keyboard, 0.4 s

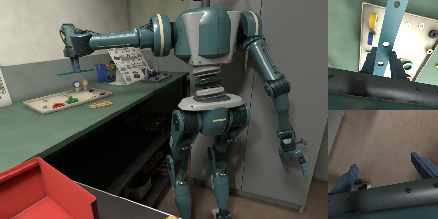R 662 687 856, 26 94 -23, 23 -29 -93, 110. L -498 133 1084, -1 100 -1, 74 0 -67, 27. Base. Camera 1181, -2 34 94, 100 5 0

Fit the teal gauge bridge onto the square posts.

L> d68 r11 w60 q3 x10
